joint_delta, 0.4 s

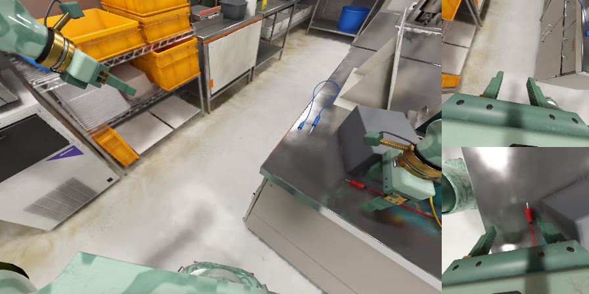R joints 90 77 -83 128 -128 106 -51, 397 -331 44, 1 2 -100, 93 -37 0, 86. L joints 90 79 -60 119 -114 84 -14, 513 326 196, 52 -30 -80, -50 -87 0, 50. Torso joints 250. Base. Camera 178 12 427, 61 10 -79, 16 -99 0

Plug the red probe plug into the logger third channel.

R486500494496495482496500 B500500500
